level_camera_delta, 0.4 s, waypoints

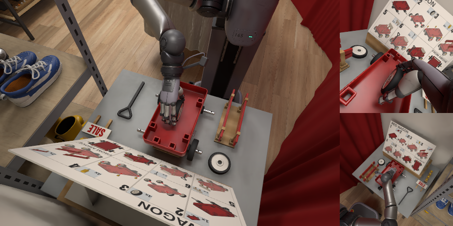R 23 530 328, 23 97 -9, -37 0 -93, 81, tips 12 -8 104, 18 87 105, 3 87 105, -11 88 103. Base. Camera 653, 0 86 51, 100 0 0

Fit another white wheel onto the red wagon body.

R501500499512500529500t500500500i500500499m500500500r500500500
